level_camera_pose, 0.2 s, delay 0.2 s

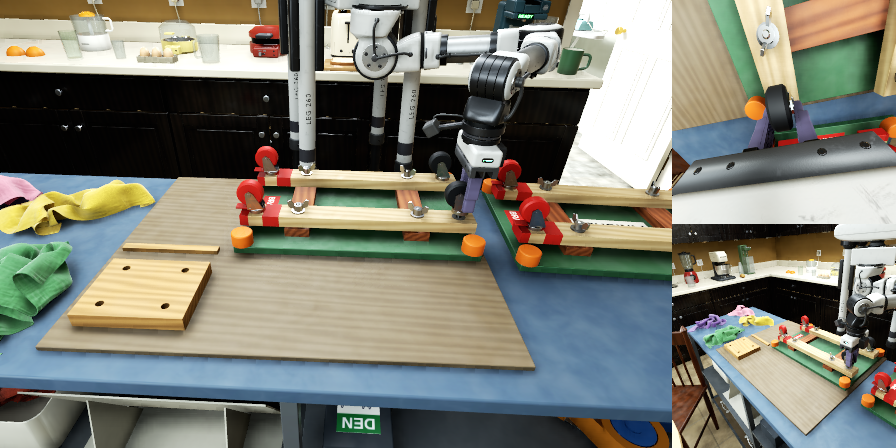R 251 362 657, -1 100 0, 3 0 100, 26. Base. Camera 1263, 1 54 84, 100 -2 0
R563590414499600500503500600026 B500500500

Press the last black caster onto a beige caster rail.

R563592414499600500503500600000
